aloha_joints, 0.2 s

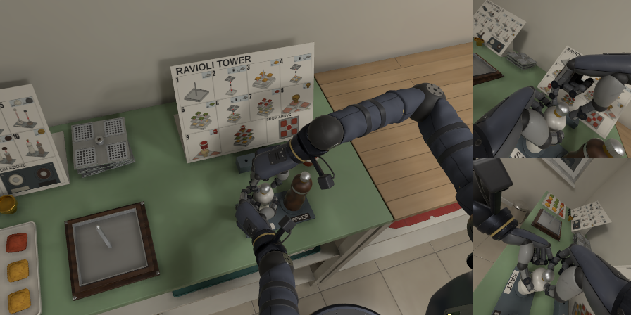R joints 80 63 -73 113 75 -65 24, 538 -234 182, 0 0 -100, 90 45 0, 16, tips 11 24 125, 20 67 125, 7 43 71, -10 40 64, -21 40 58. L joints 101 -1 -129 88 160 24 30, 539 -231 141, -13 -88 -45, -99 15 0, 31, tips 14 -14 124, 15 -75 125, 7 -45 63, -10 -43 56, -22 -42 51. Torso joints 710. Base. Camera 529 211 1015, 10 -51 -85, -95 -31 7
[1.766, -0.019, -2.252, 1.527, 2.787, 0.426, 0.525, 0.32, 0.014, -0.014, 0.124, 0.015, -0.075, 0.125, 0.007, -0.045, 0.063, -0.010, -0.043, 0.056, -0.022, -0.042, 0.051, 1.396, 1.103, -1.269, 1.967, 1.303, -1.137, 0.426, 0.17, 0.011, 0.024, 0.125, 0.020, 0.067, 0.125, 0.007, 0.043, 0.071, -0.010, 0.040, 0.064, -0.021, 0.040, 0.058, 0.710, 0.000, 0.000, 0.000]

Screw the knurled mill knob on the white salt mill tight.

[1.767, -0.019, -2.252, 1.529, 2.788, 0.426, 0.525, 0.16, 0.016, -0.033, 0.121, 0.017, -0.057, 0.121, 0.007, -0.045, 0.062, -0.011, -0.042, 0.056, -0.021, -0.041, 0.052, 1.396, 1.103, -1.269, 1.967, 1.303, -1.138, 0.426, 0.08, -0.002, 0.031, 0.125, 0.033, 0.060, 0.125, 0.007, 0.043, 0.071, -0.010, 0.040, 0.064, -0.021, 0.040, 0.058, 0.710, 0.000, 0.000, 0.000]
